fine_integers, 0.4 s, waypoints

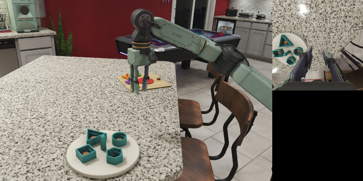R 671 -379 185, 0 0 -100, -98 -21 0, 34. Base. Camera 992 385 514, -34 -86 -38, -93 36 2
67071,-37855,18496,-24416,19726,-2,3354,0,0,0

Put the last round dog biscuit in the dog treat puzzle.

67061,-37881,18487,-24426,19708,-15,3355,-9797,-5920,0
